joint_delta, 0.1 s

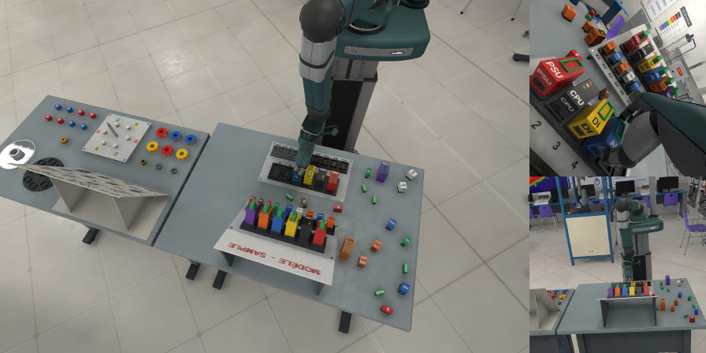R joints 27 69 126 -55 -21, 408 -176 68, -3 -23 -97, 98 -18 1, 32, tips 14 14 124, 15 76 125, 7 45 62. Torso joints 857. Base. Camera 1026 -186 1044, -51 -10 -86, -11 99 -5

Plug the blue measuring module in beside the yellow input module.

R498495505501499485t503535491i504468490m500500500 T499 B500500500
